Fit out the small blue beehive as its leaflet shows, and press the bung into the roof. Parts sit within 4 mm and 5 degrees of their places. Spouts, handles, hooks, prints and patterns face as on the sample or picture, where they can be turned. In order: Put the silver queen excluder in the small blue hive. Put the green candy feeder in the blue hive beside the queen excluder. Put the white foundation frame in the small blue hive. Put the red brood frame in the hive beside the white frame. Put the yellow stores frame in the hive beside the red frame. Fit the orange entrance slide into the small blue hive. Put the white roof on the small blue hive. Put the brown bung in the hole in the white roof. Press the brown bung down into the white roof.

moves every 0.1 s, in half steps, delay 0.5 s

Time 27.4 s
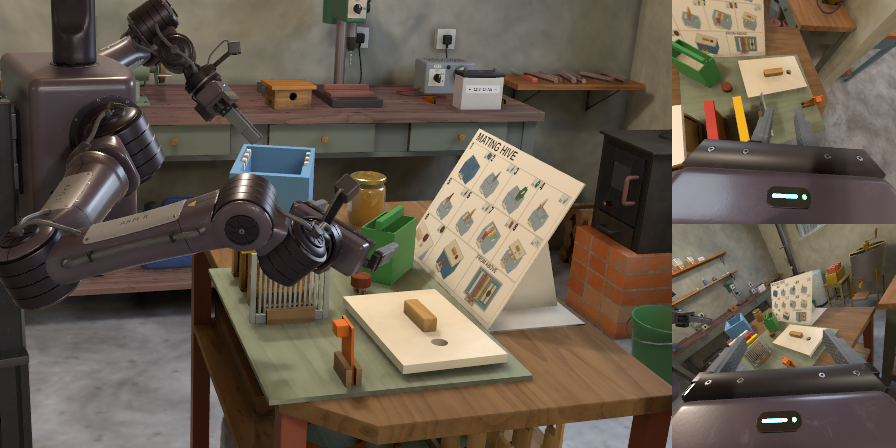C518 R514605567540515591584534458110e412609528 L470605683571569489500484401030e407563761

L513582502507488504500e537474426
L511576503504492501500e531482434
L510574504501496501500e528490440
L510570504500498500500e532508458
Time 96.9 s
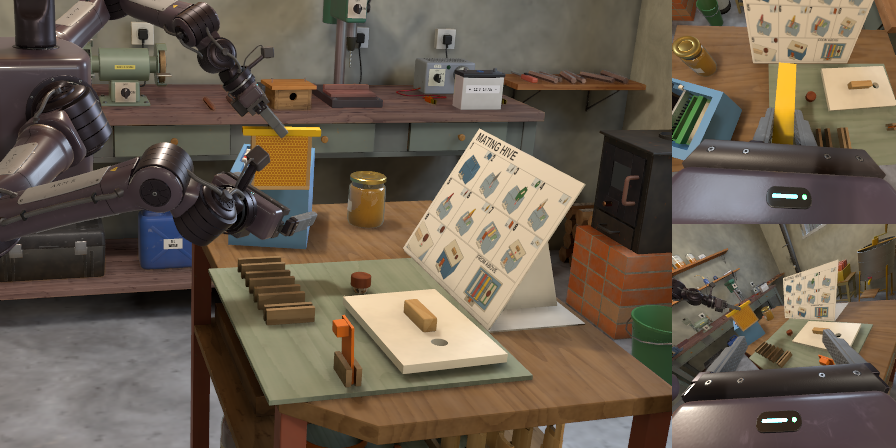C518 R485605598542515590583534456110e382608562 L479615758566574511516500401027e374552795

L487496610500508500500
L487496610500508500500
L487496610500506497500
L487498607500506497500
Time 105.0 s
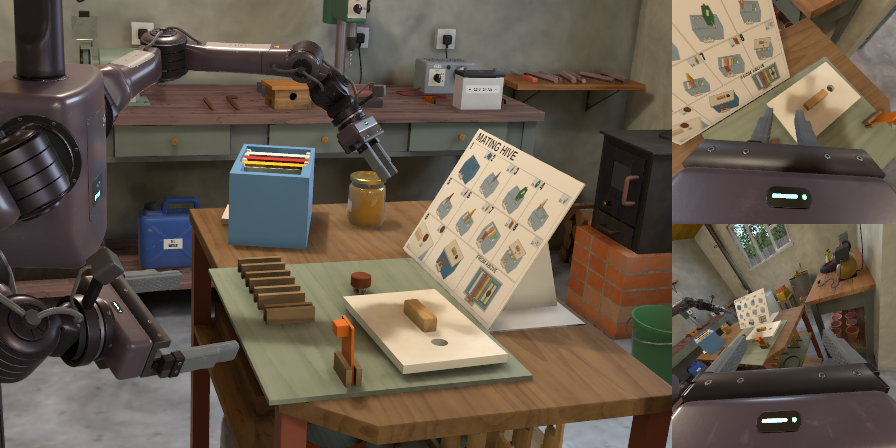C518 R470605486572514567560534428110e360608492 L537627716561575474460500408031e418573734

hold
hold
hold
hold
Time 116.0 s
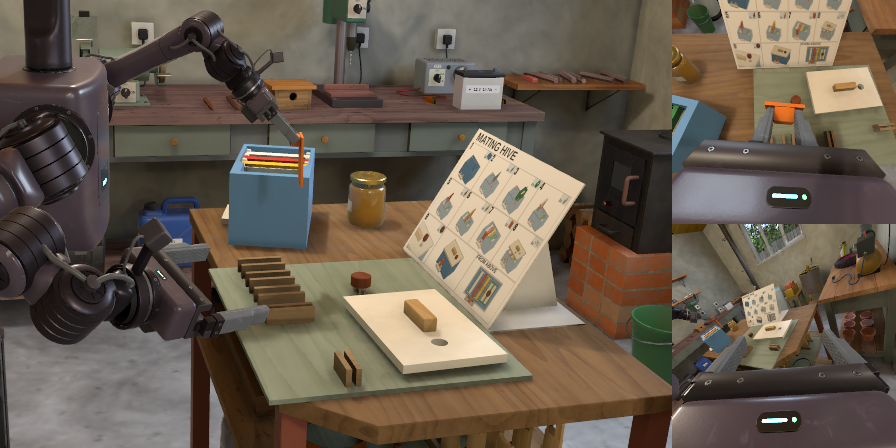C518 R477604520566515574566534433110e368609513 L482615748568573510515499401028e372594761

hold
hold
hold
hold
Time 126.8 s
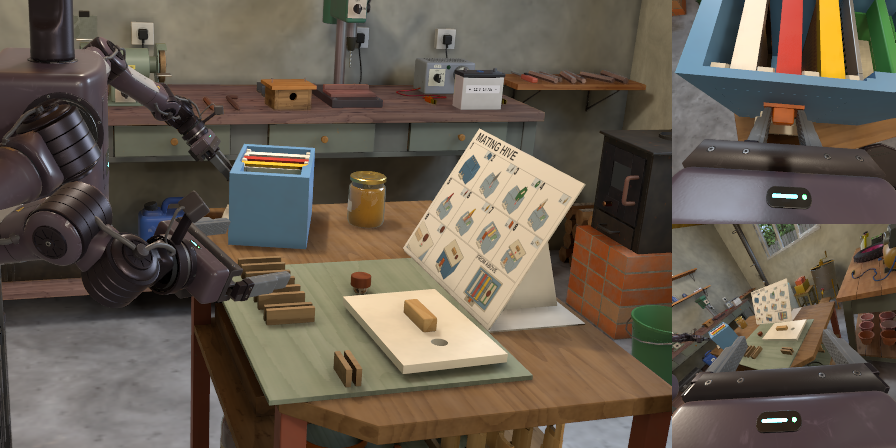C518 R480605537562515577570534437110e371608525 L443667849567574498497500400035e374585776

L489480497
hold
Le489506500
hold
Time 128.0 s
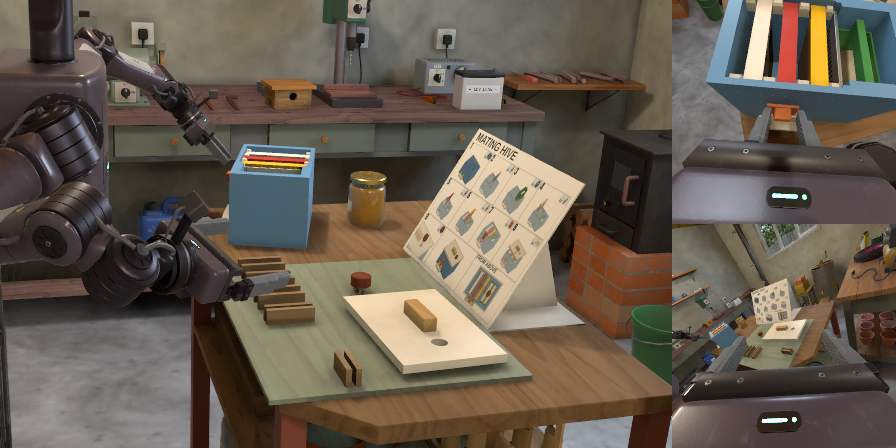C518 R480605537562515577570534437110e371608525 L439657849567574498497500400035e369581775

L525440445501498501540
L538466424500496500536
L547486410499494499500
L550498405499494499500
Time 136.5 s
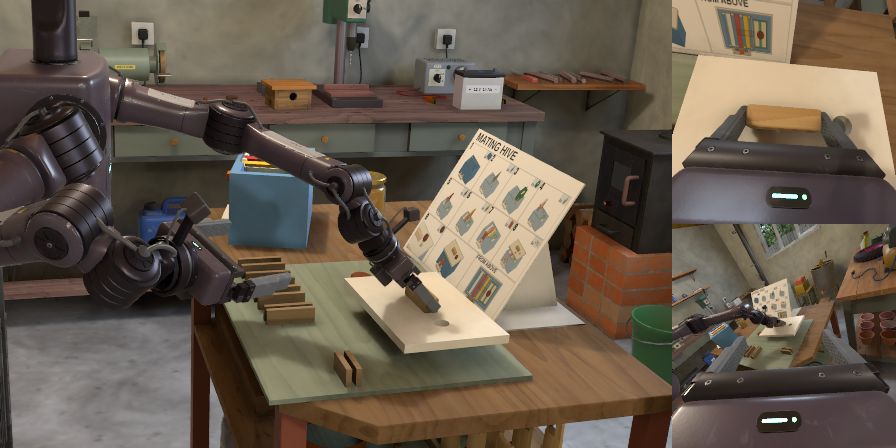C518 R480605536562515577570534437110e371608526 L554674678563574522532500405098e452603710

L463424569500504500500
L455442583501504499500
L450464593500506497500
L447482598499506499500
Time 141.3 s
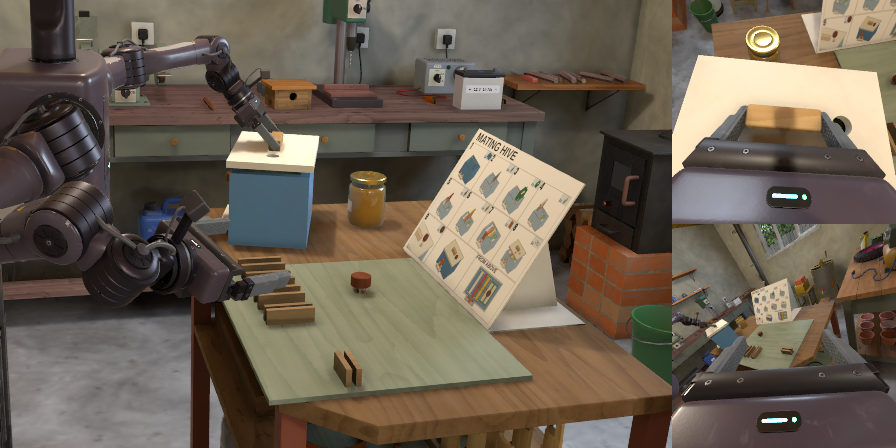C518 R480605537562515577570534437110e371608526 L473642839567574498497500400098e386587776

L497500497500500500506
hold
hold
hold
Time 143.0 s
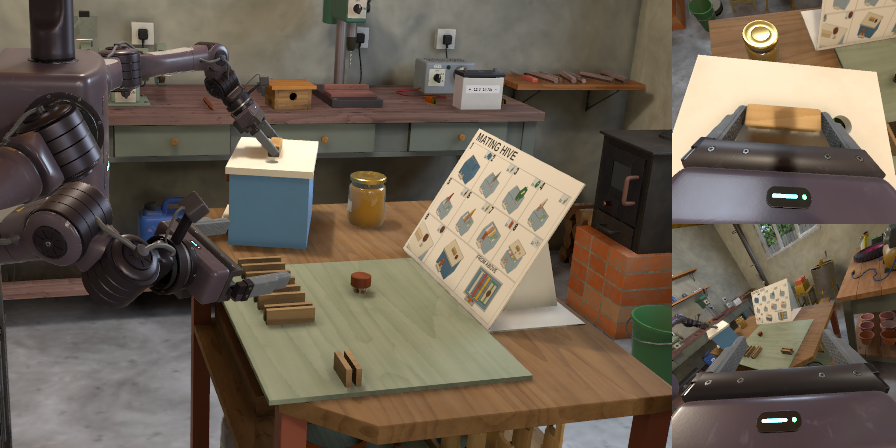C518 R480605537562515577570534437110e371608525 L472645838567574498497500400104e385589776

L496490499
L490478498
L482458498
L477442500500500500460
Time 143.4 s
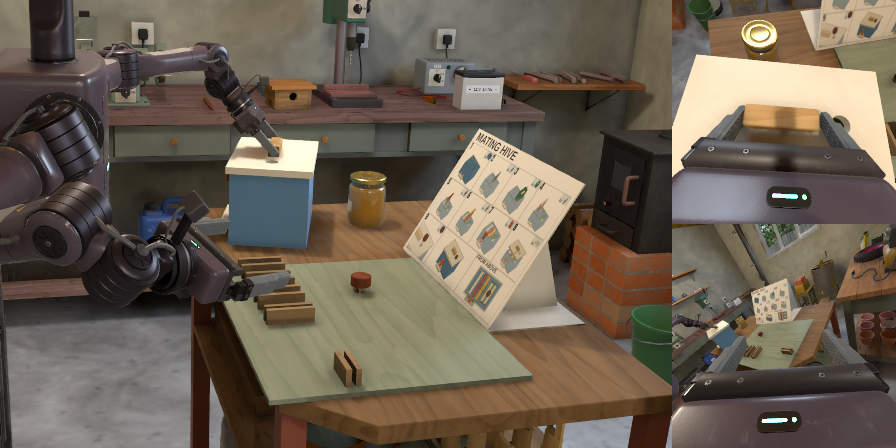C518 R480605537562515577570534437110e371608525 L472645837567574498497500400104e384589776

L480432497
L487430493
L500446477
L513468456500498503500
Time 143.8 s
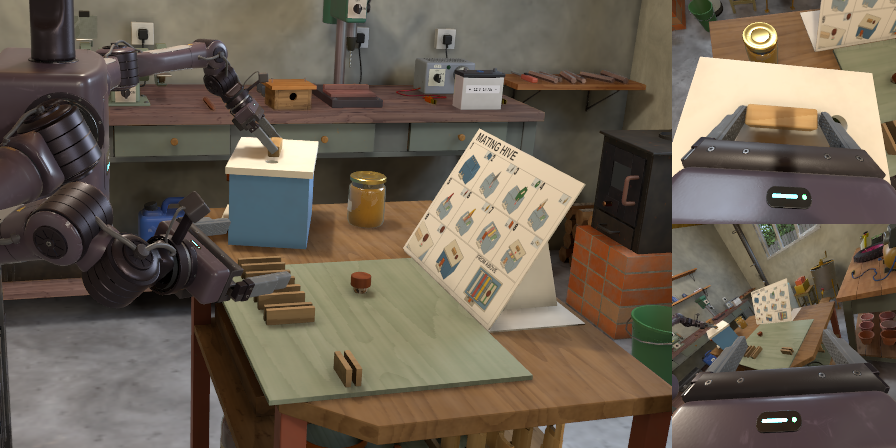C518 R480605537562515577570534437110e371608525 L471642837567574498497500400104e383588776

L524492435500496503500
L530510416500496503500
L533522404500498503500
L537528400500498503500
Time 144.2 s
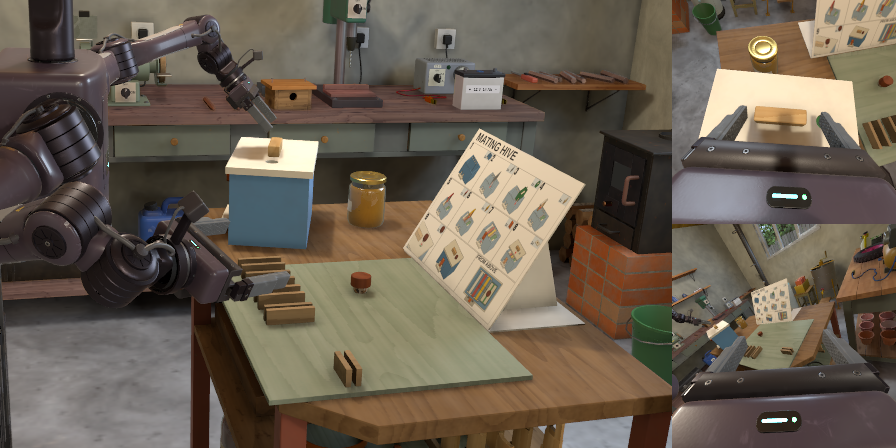C518 R480605537562515577570534437110e371608525 L469627835567574498497500400091e381584776

L538530402499498504500
L537532403499498504500
L537532403499496504500
L534530403499496504500
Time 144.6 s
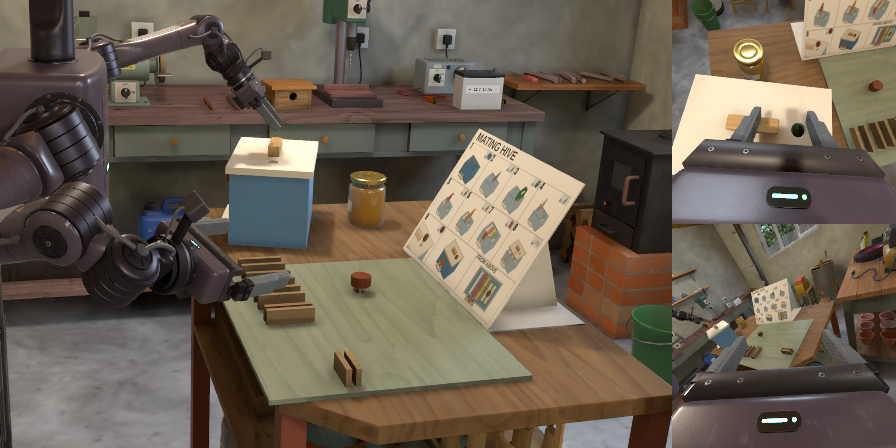C518 R480605537562515577570534437110e371608525 L475628819565576500500500400064e370586775

L534528403500498503500
L536528404501498504500
Re500500500 L537530403500496506500e545502504
L536530404
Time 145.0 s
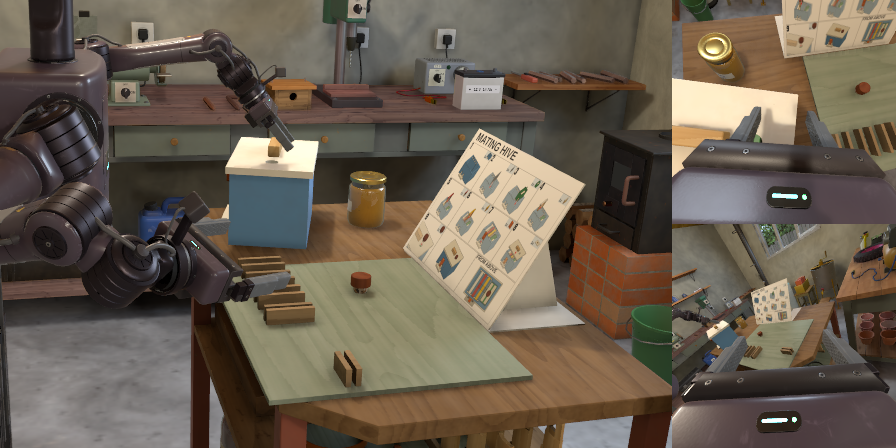C518 R480605537562515577570534437110e371608525 L484636797562578501503500400064e369586775

L537528406500498503500
L533534404500496506500
L536530404499496504500
L534530406499496504500
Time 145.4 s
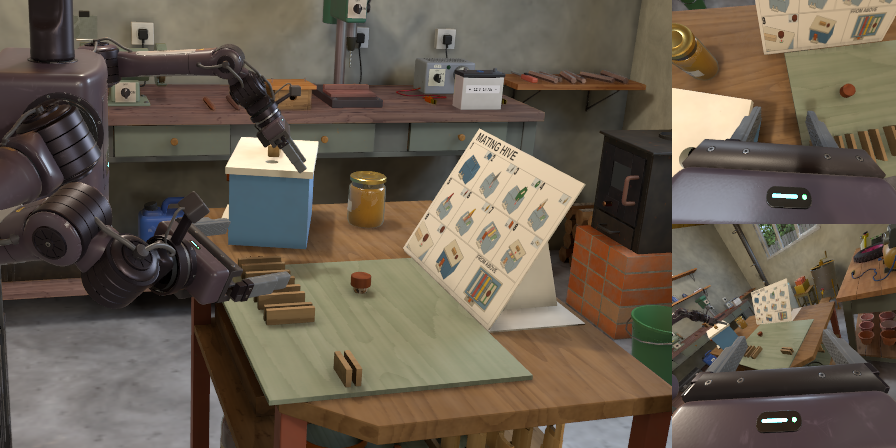C518 R480605537562515577570534437110e371608525 L492643776559581503506500400064e377587776

L534534409e578508483
Re501500499 L535538413500498503500
L537542423500498503500
L535550433500498503500
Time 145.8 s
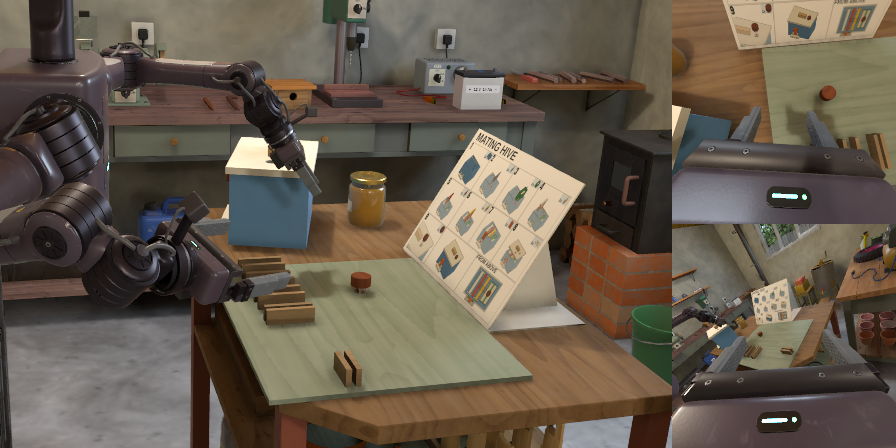C518 R480605537562515577570534437110e371608525 L501650755557582504508500400064e390589775

L531558448500498503500
L530558462499498501500
L523550478
L514538489500500500500
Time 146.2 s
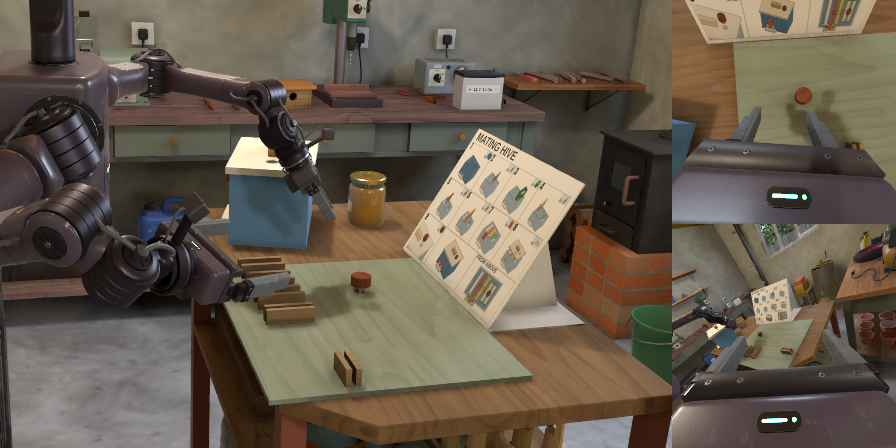C518 R480605536562515577570534437110e371608525 L509658735554584506510500401064e408590770

L509526497
L504518501
L501510501
L500506500
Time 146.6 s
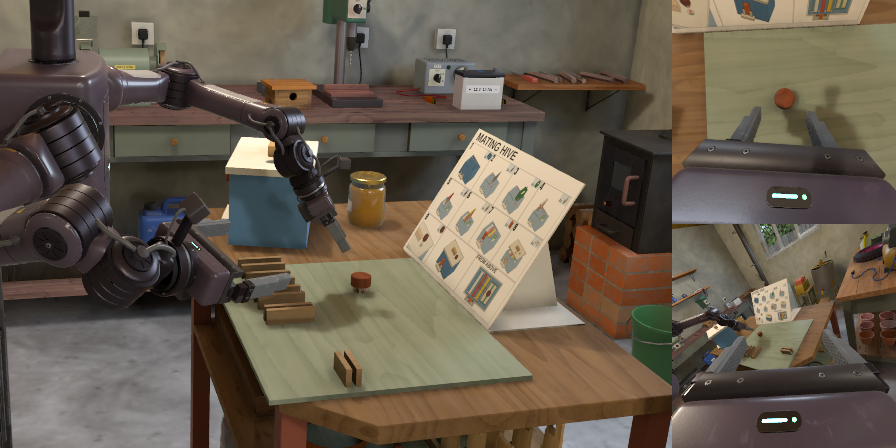C518 R480605536562515577570534437110e371608526 L516671726553585506512500401064e419596764

L499504501
L500502503
hold
hold
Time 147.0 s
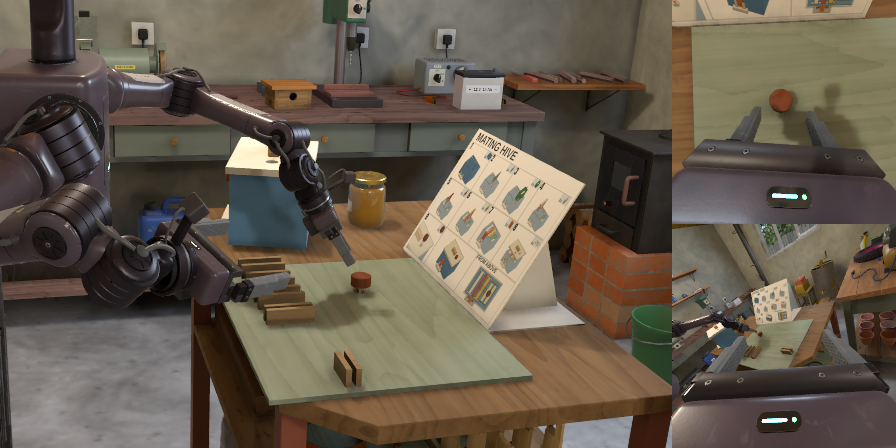C518 R480605536562515577570534437110e371608526 L518675726553585506512500401064e421598763

hold
hold
L497498503
L497498506
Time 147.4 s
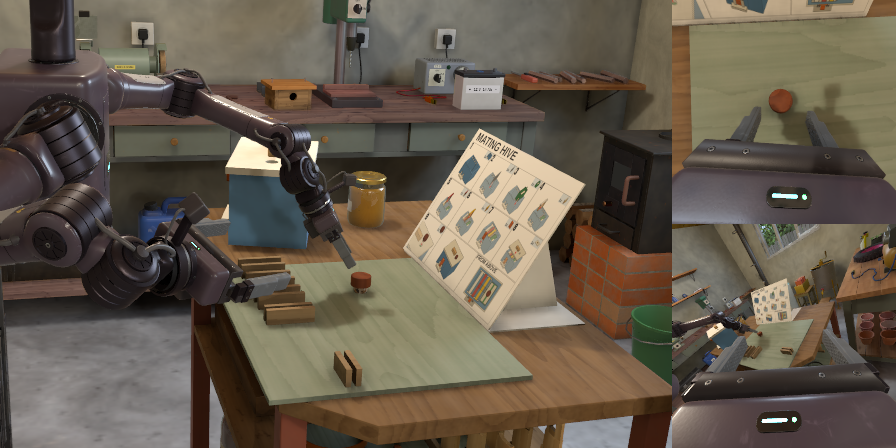C518 R480605536562515577570534437110e371608526 L518676726553585506512500401064e421598762

hold
L497500503
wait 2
L503506503
L507514504
L513528507
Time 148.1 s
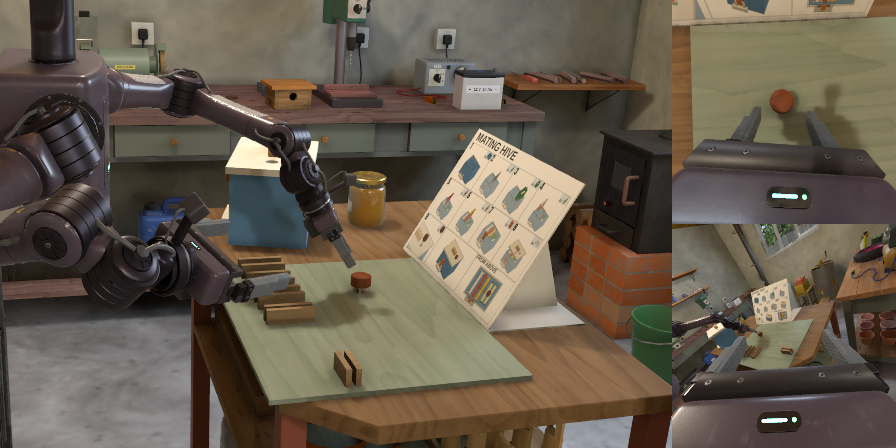C518 R480605536562515577570534437110e371608526 L518676726553585506512500401064e421598763

L518536507500500500491
L521538505
L521534505
L515528505
L508516503
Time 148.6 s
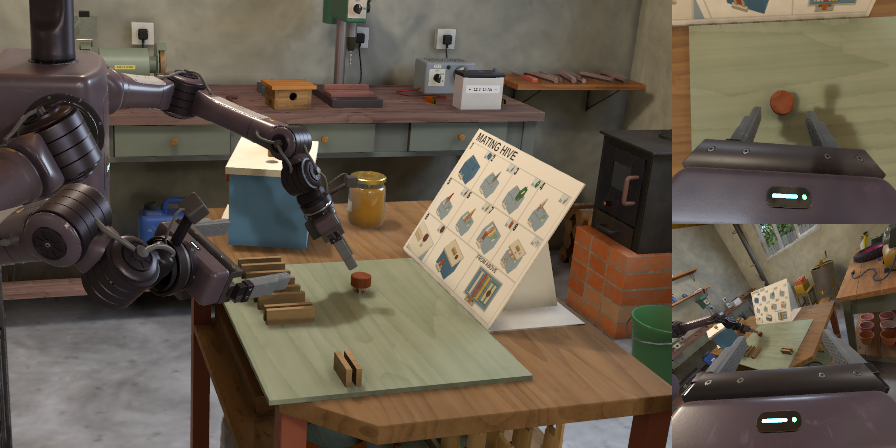C518 R480605536562515577570534437110e371608526 L520679727553585506512500401064e422599761

L503506503
L499502501
hold
L496498501500500500460
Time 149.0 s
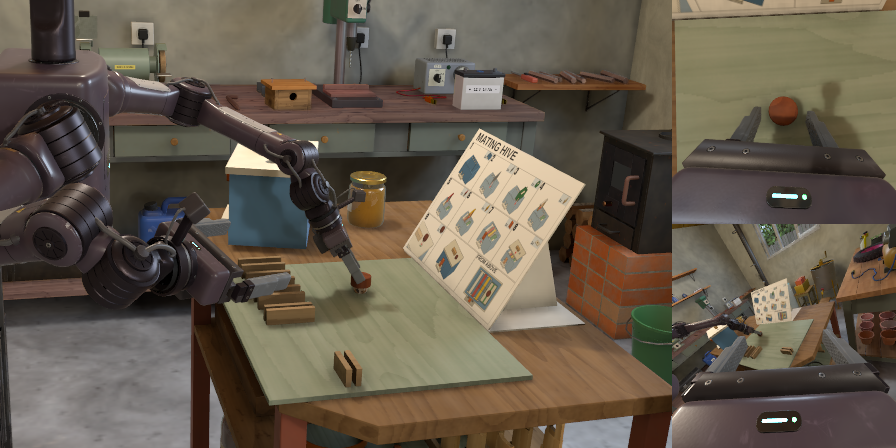C518 R480605536562515577570534437110e371608526 L525687728553585506512500401057e426603758

L499498501500500500460
L499498501500500500460
hold
hold
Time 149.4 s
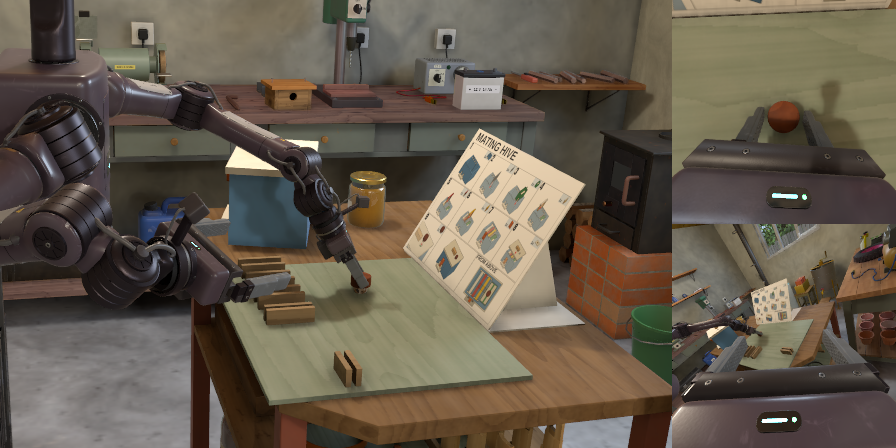C518 R480605536562515577570534437110e371608526 L526689728553585506512500401055e426603757

L497498503500500500460
L499498501500500500490
L499488501499500499490
L497474500499500499490
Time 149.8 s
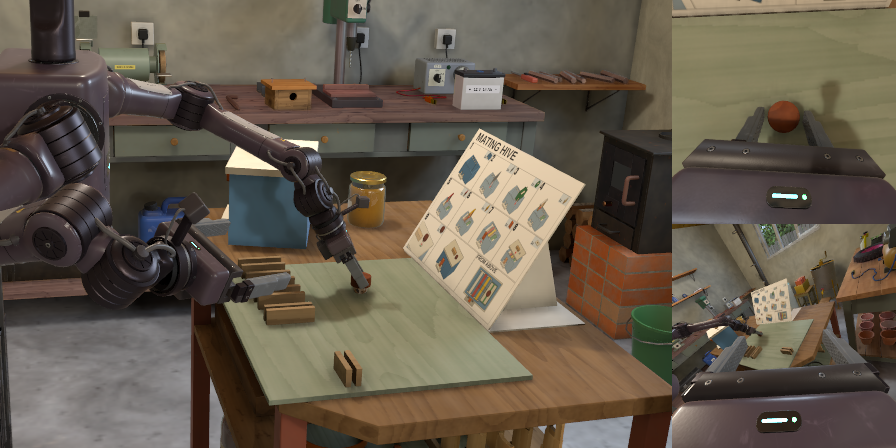C518 R480605536562515577570534437110e371608526 L526689728553585506512500401052e426603757

L496452501
L497432503
L499416501
L497406500
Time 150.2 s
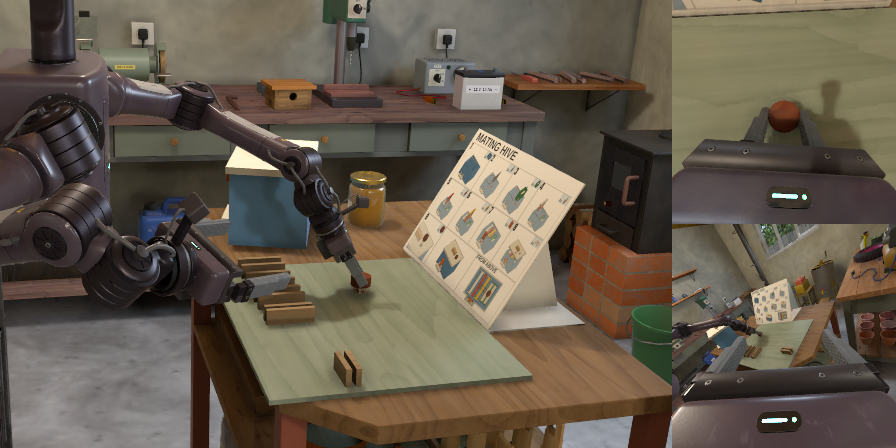C518 R480605536562515577570534437110e371608526 L526688728552585506512500401042e426603758

L499404501
L497404503
L496404504
L496404507500498500500
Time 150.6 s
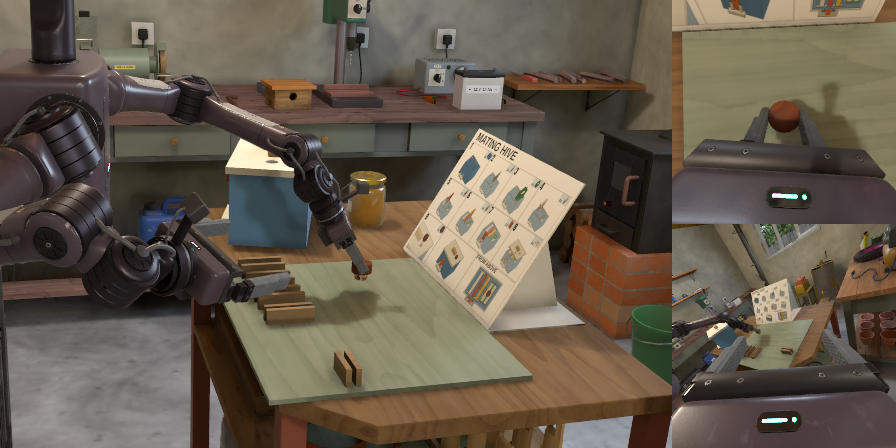C518 R480605536562515577570534437110e371608526 L526677728553585506512500401042e425598760

L488406517501496501500
L480408528501492501500
L470420546500488500500e477462514
L459432564500486500500e460456522
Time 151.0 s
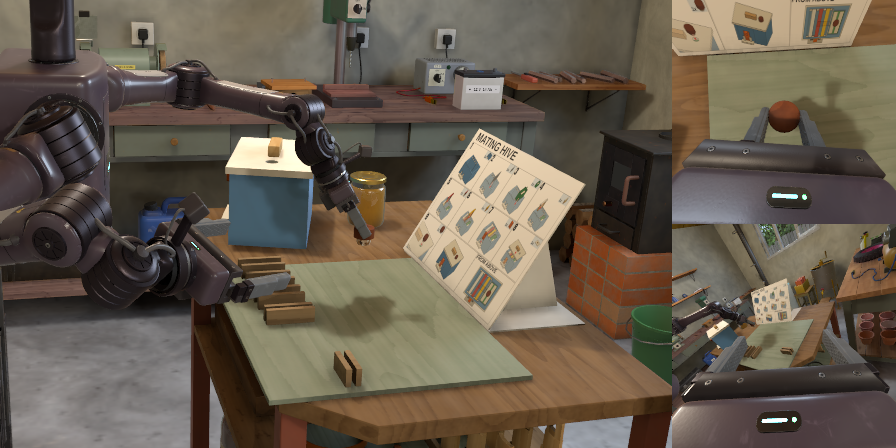C518 R480605536562515577570534437110e371608526 L525656728553585506512500401042e424590761

L451452578500484500500e447454526
L445470587499480501500e444472526
L442484590499478501500
L442496592500478500500
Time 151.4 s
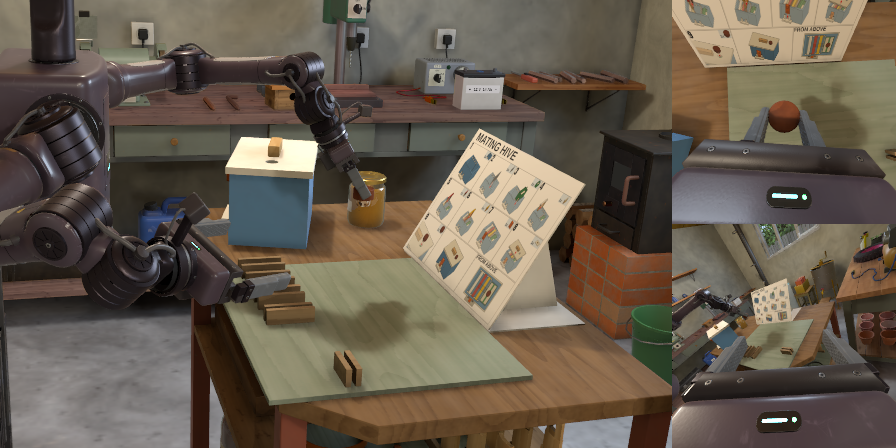C518 R480605536562515577570534437110e371608526 L523635732553585509516500401042e421582763

L440500594501478499500
L439500595500478500500
L439498592500478500500
L439498592500478500500
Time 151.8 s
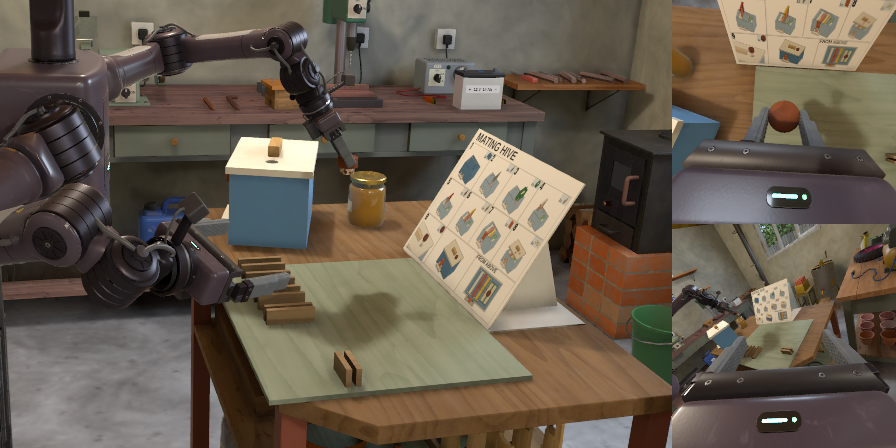C518 R480605536562515577570534437110e371608526 L512626750551585515529500404042e409576769

L439500592500478500500
L440500594501478501500
L440500594501478501500
L440500591500478500500
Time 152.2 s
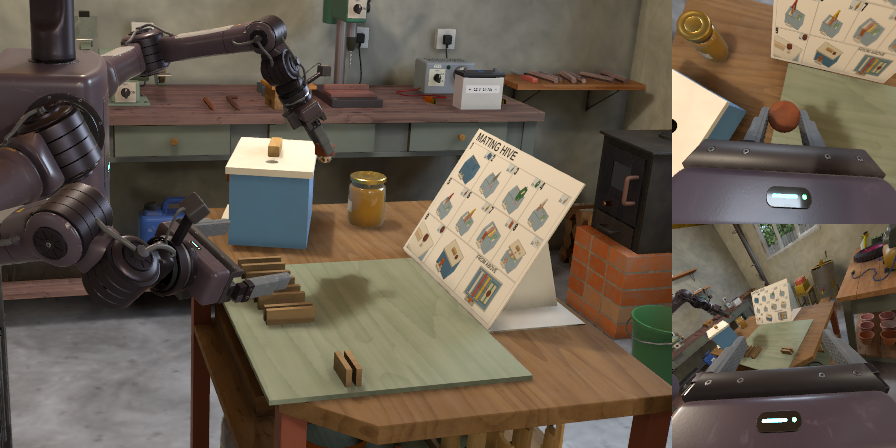C518 R480605537562515577570534437110e371608525 L499626770548585523545500411042e395579774

L442504587500478500500
L443512582500480500500
L454528567501484499500
L465538550501488499500
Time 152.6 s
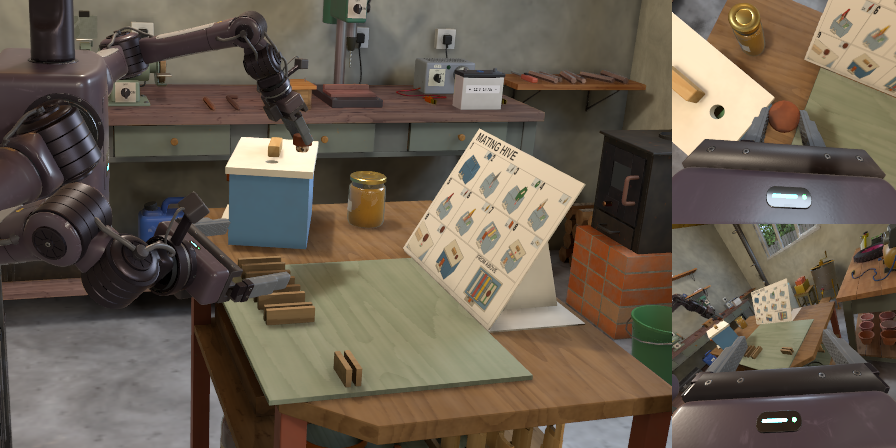C518 R480605537562515577570534437110e371608525 L486626791543585531559500419042e384582776

L478538532500492500500
L490532515500496500500
L494524506
L496516501
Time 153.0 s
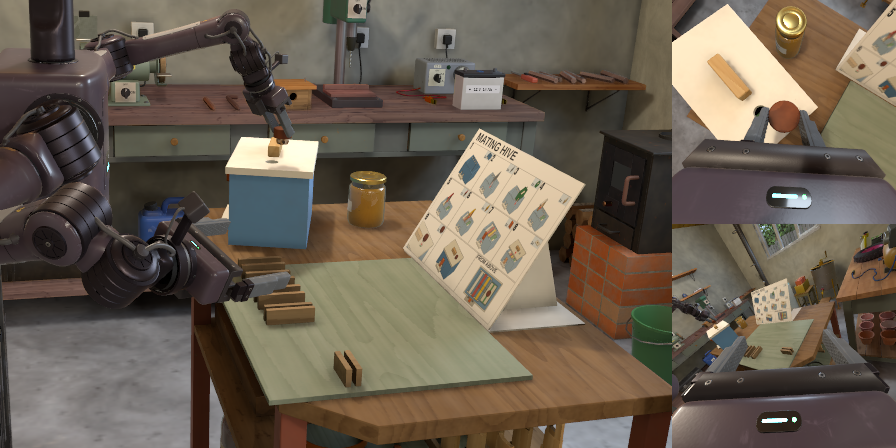C518 R480605537562515577570534437110e371608525 L474628809537585537571500430042e376584776

L497510497
L497506497
L497504500
hold
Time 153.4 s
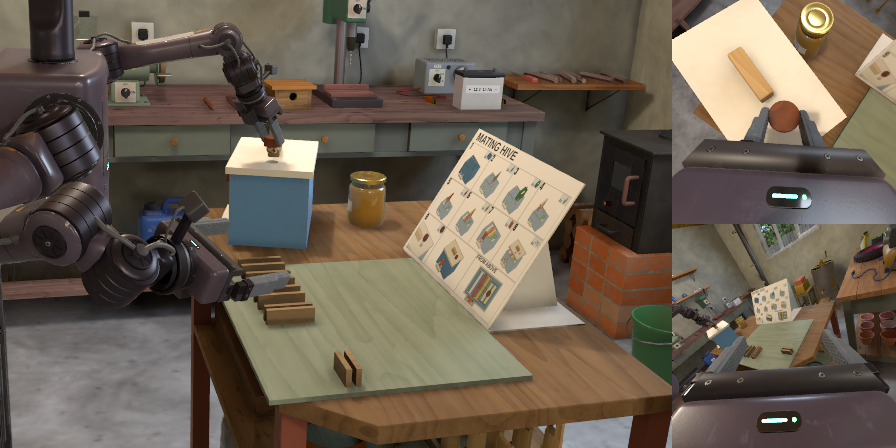C518 R480605537562515577570534437110e371608525 L470636816535585539575500433042e374585776

L499500499
L499500499
hold
hold
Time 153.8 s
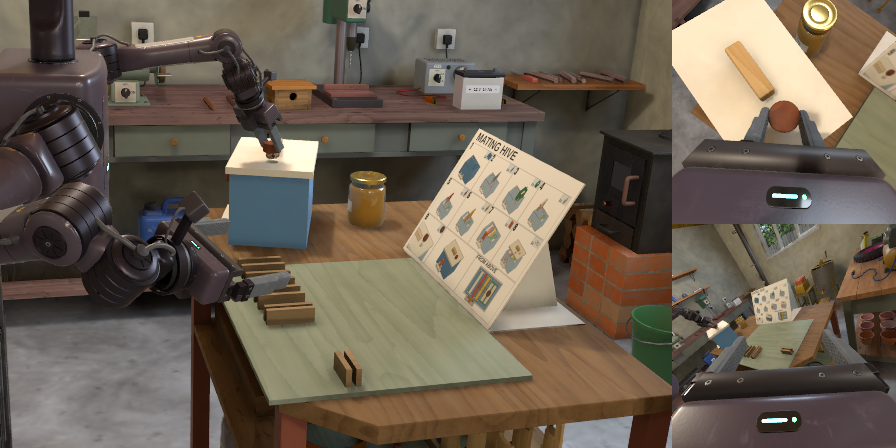C518 R480605537562515577570534437110e371608525 L470639816535585539574500433042e373586776

hold
hold
hold
L499498499
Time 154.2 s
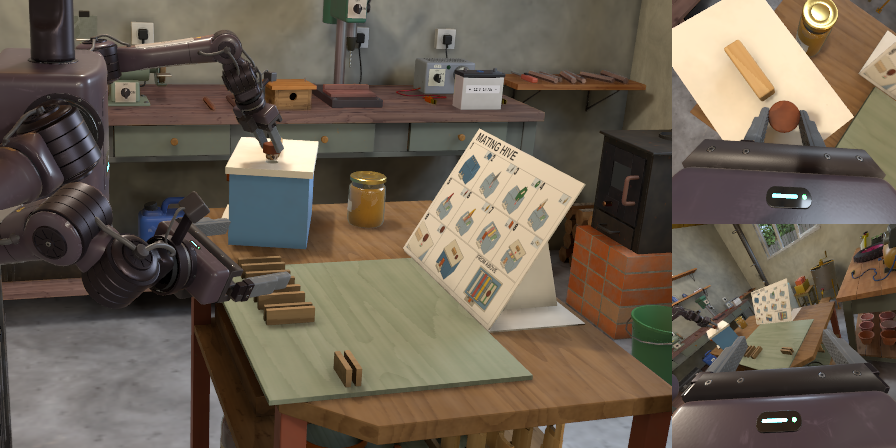C518 R480605537562515577570534437110e371608525 L470639816535585539574500433042e373586776

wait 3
L499504499
L499510499
L499516499
L496518499
L496518499
L497518500
L497518500
L499516499
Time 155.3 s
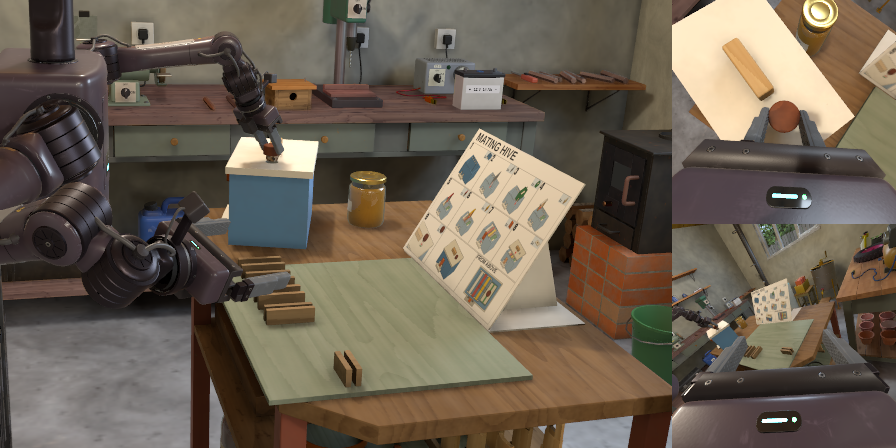C518 R480605537562515577570534437110e371608525 L471641815536585539574500433042e373586776

L496522499
L497530500
L497536500
L497542500
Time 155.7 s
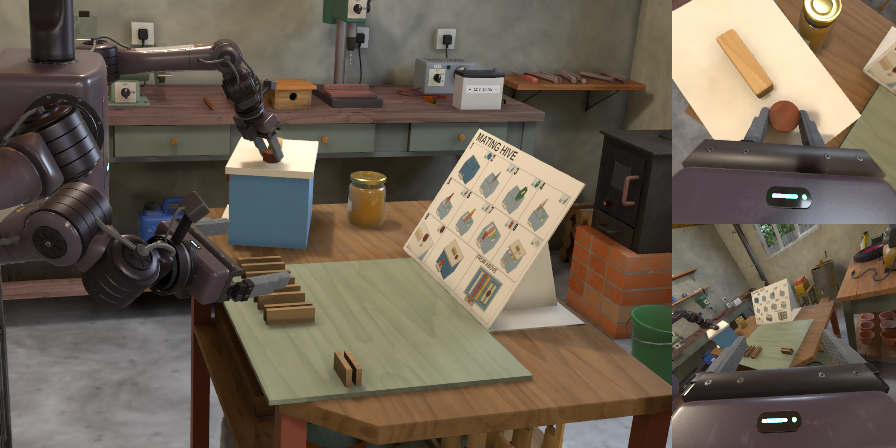C518 R480605537562515577570534437110e371608525 L470645815536585540574500433042e373586776

hold
hold
L497528500
L497522500
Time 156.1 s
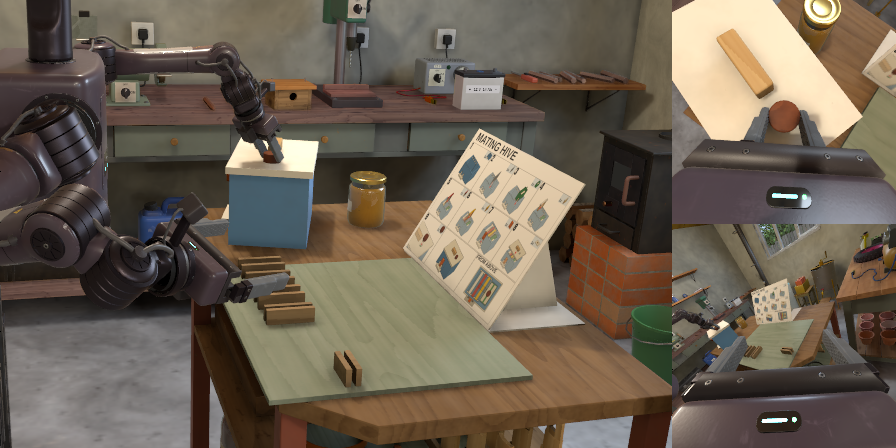C518 R479605536562514577570534437110e371608525 L470645815537583541575499434042e372586776

L497512500
L497502500
L497496500
L497490500
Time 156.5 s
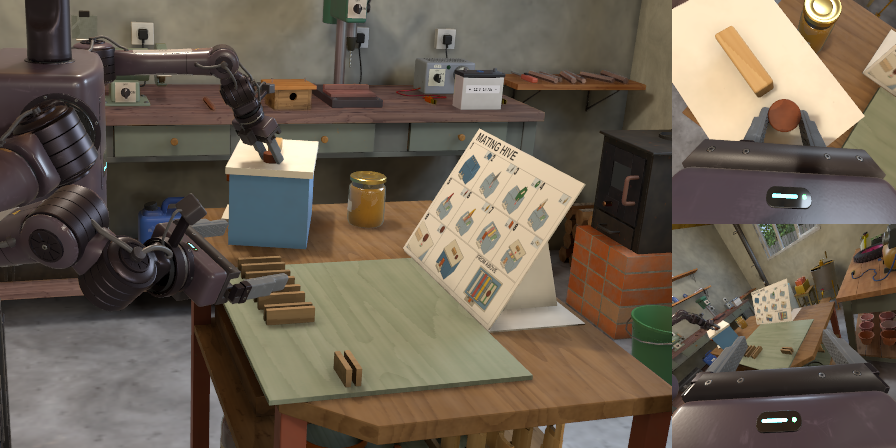C518 R479605536562514577570534437110e371608525 L470646815537583541575500434042e372586776

hold
L497492500
hold
hold
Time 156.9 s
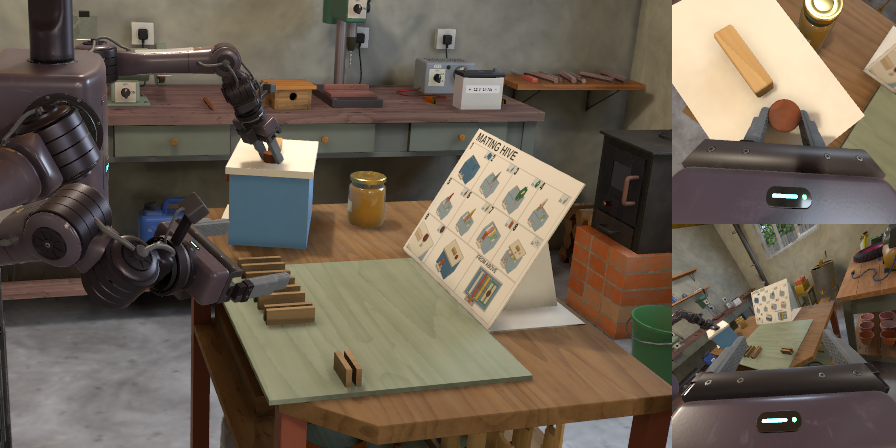C518 R480605537562515577570534437110e371608525 L470646815535585539574500433042e373586776

hold
L500504500
L499508499500500500510
hold
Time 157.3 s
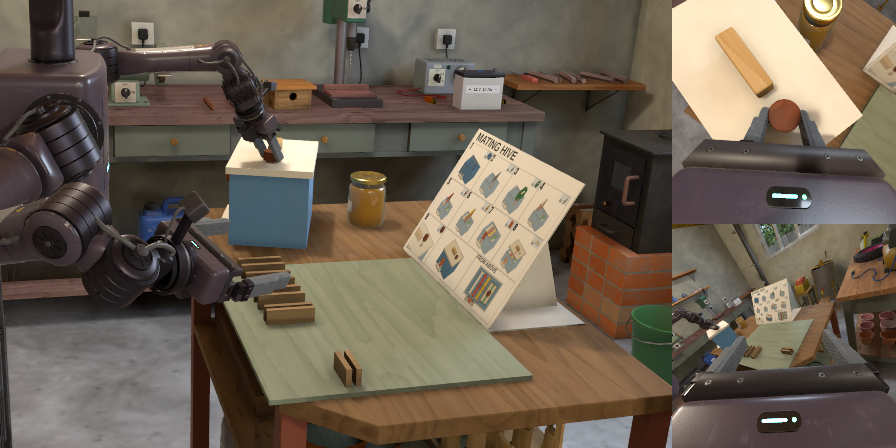C518 R480605537562515577570534437110e371608525 L470645815535585539574500433042e373586776

hold
L497500500
hold
hold
hold
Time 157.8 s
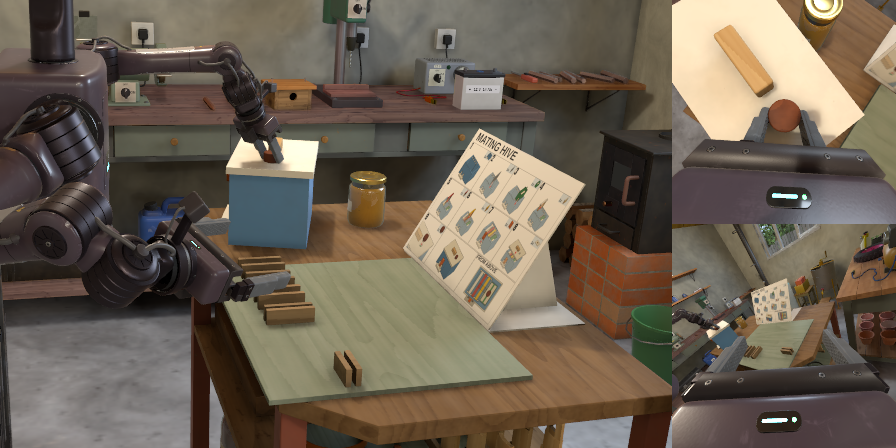C518 R480605537562515577570534437110e371608525 L470646815535585539574500433047e373586776

L499492501
L499484501
L501474501
L503468503
L500472503
L501480501
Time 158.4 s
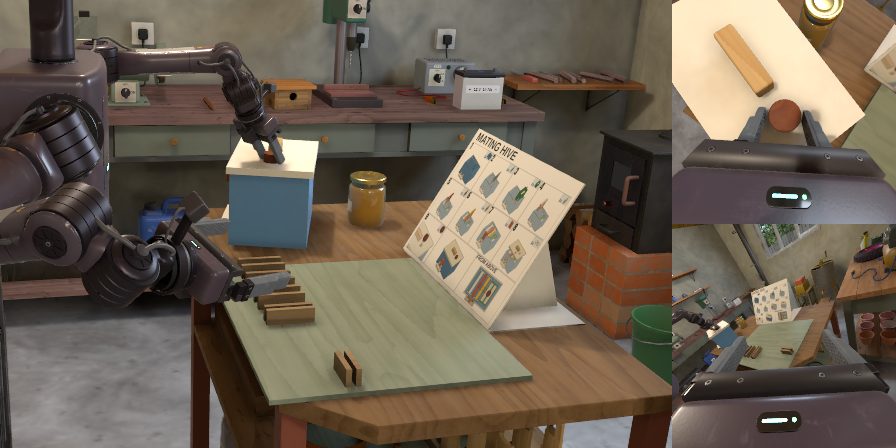C518 R480605537562515577570534437110e371608525 L470646815535585539574500433052e373586776

hold
hold
hold
L497498500500500500461
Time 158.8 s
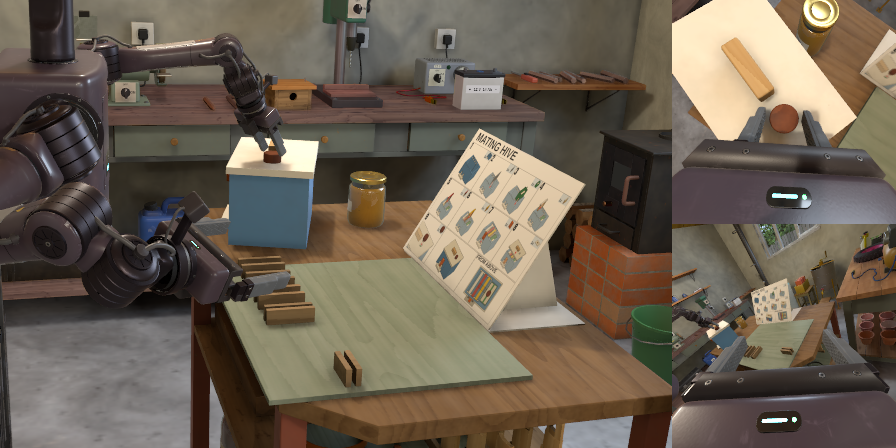C518 R480605537562515577570534437110e371608525 L471640816535585539574500433052e374586776

hold
L497498500
hold
hold
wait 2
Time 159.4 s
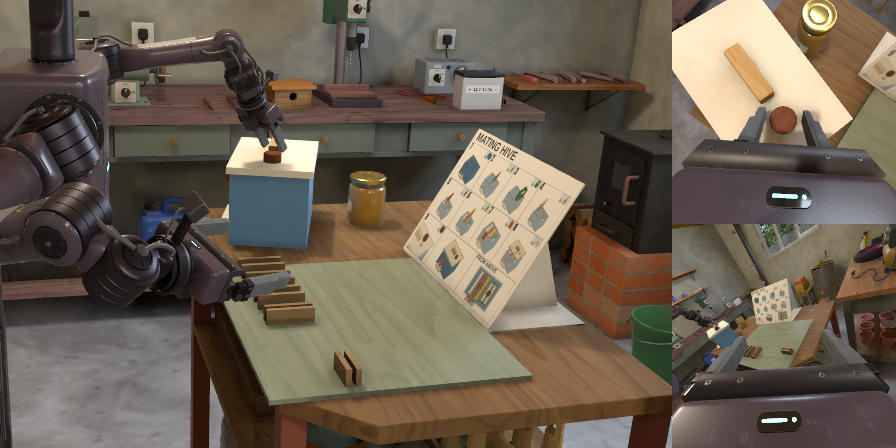C518 R480605537562515577570534437110e371608525 L471639816535585539574500433052e375586776

hold
hold
hold
L497506500
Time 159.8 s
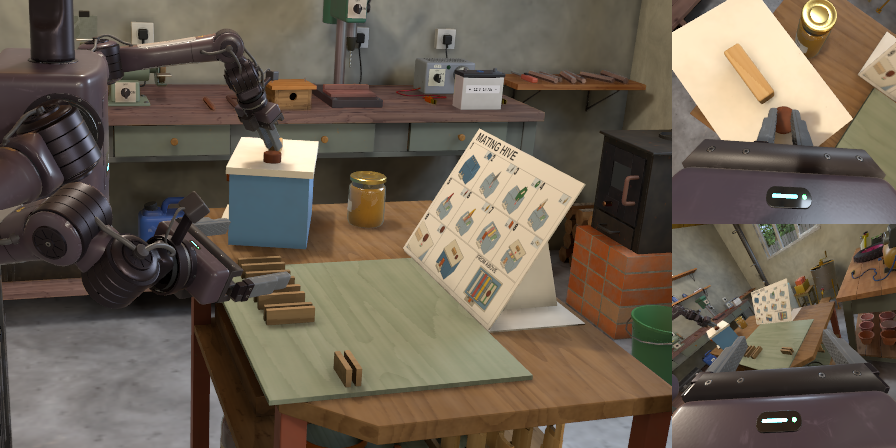C518 R480605537562515577570534437110e371608525 L471639816535585539574500433013e375586776

L497512500
L497516500
L497518500
L497526500
L497534500
L497540500
L497546500
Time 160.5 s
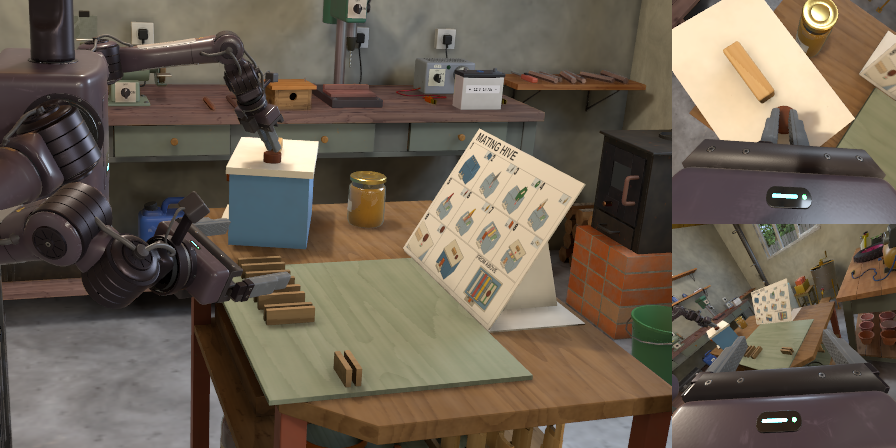C518 R480605537562515577570534437110e371608525 L471640816536585539574500433013e374586776

hold
L499546501
hold
hold
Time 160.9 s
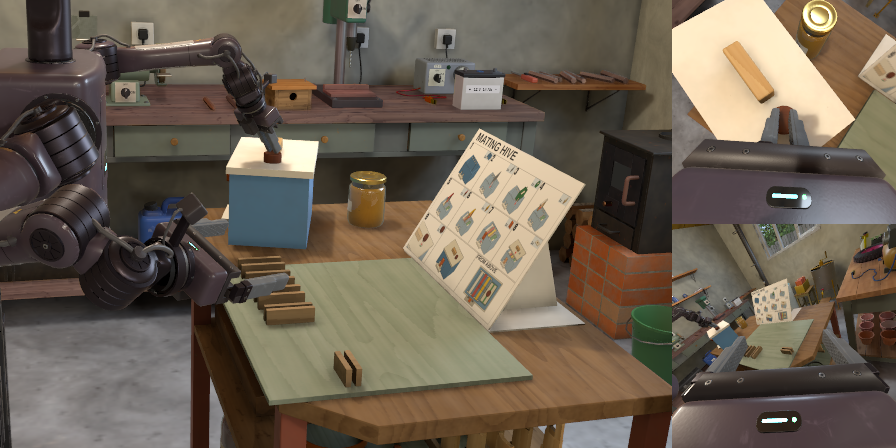C518 R479605536562514577570534437110e371608525 L471640816537583541575499434013e374586776

L497538500
L497530500
L497516500
L497502500
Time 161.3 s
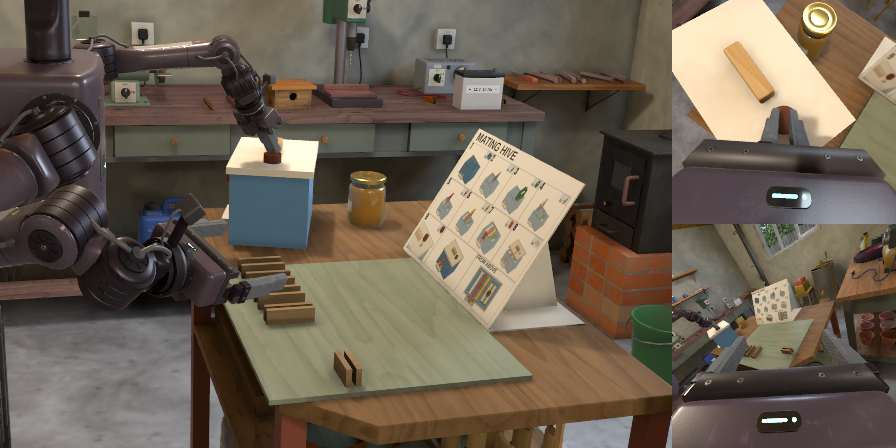C518 R479605536562514577570534437110e371608525 L471641816538583542575500434013e373586776

L499492499
L499486499499500501539
hold
L496492499
hold
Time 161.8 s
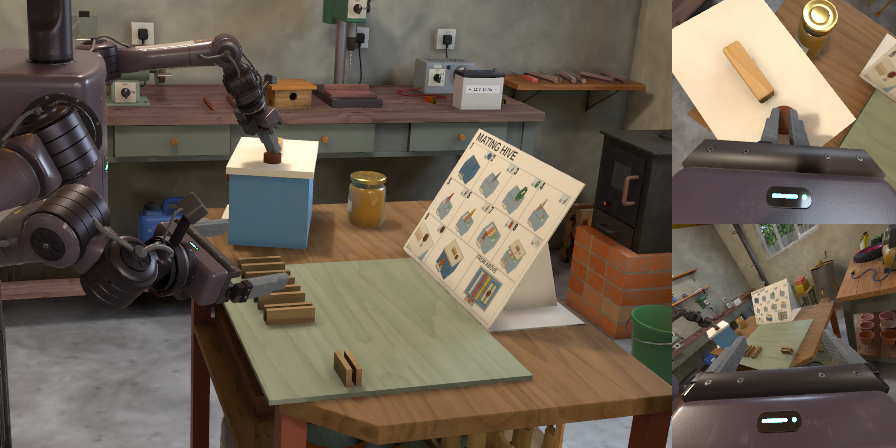C518 R480605536562515577570534437110e371608525 L471641816536584540575500433013e374586776

hold
hold
hold
L497500500
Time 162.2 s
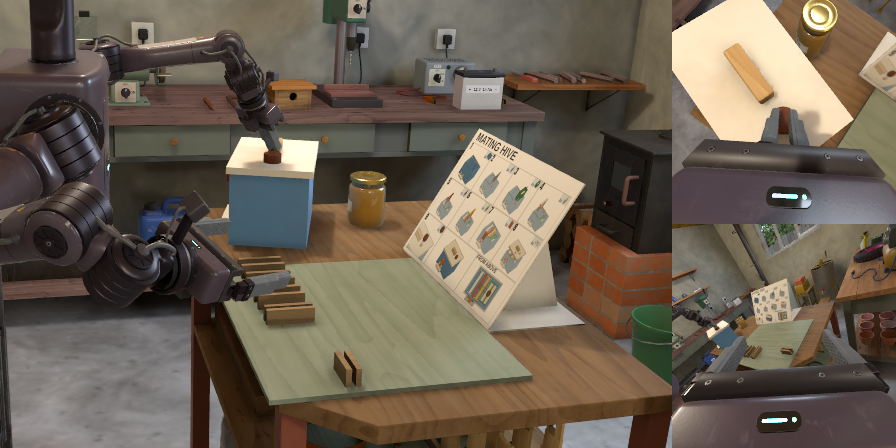C518 R480605537562515577570534437110e371608525 L471639816535585540575500433014e375586776

hold
hold
L496506499
L497512497
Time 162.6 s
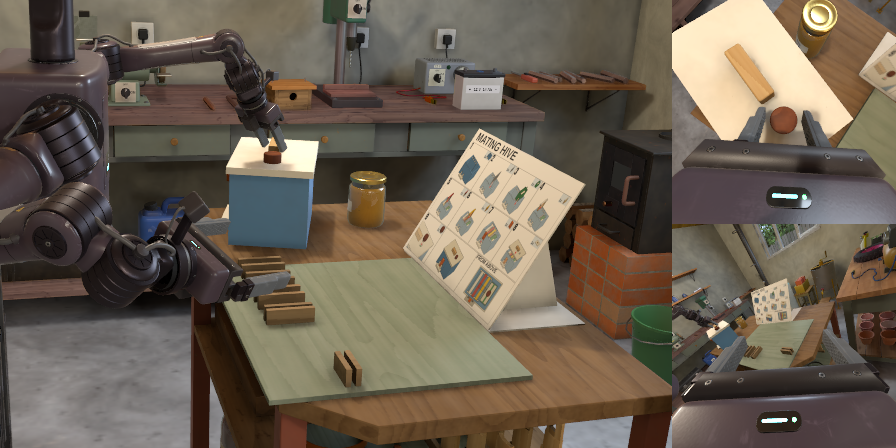C518 R480605537562515577570534437110e371608525 L471639816535585540575500433052e375586776

L496520496
L496524496
L494522497
L494516497
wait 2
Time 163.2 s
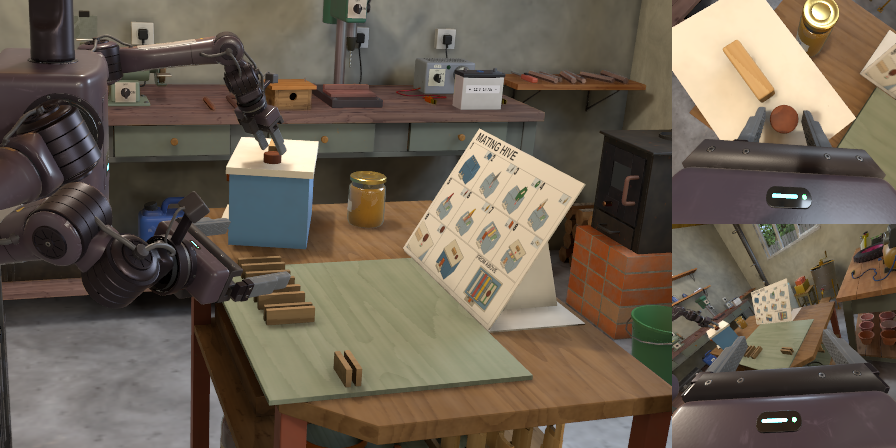C518 R480605537562515577570534437110e371608525 L471641816535585540575500433052e374586776

hold
L499498499500500500460
L499498499500500500460
L499500499500500500460
